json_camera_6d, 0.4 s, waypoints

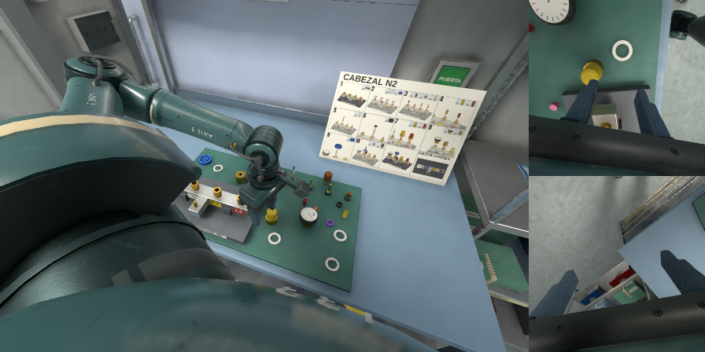R 386 173 157, 0 70 72, -68 -53 51, 110. L -2 91 560, -1 69 72, -63 55 -54, 49. Base. Head 47 46. Camera 563, 0 -70 -72
{"right": {"position": [0.386, 0.173, 0.157], "rotation": [-0.733, 0.487, -0.474, -0.680, -0.525, 0.512], "gripper": 0.110}, "left": {"position": [-0.002, 0.091, 0.560], "rotation": [0.776, 0.458, -0.433, -0.630, 0.554, -0.544], "gripper": 0.049}, "base": [0.000, 0.000, 0.000], "head": [0.823, 0.799]}

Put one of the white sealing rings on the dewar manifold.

{"right": {"position": [0.386, 0.173, 0.157], "rotation": [-0.733, 0.487, -0.474, -0.680, -0.526, 0.511], "gripper": 0.110}, "left": {"position": [0.025, 0.139, 0.575], "rotation": [0.777, 0.457, -0.433, -0.630, 0.555, -0.543], "gripper": 0.049}, "base": [0.000, 0.000, 0.000], "head": [0.823, 0.799]}
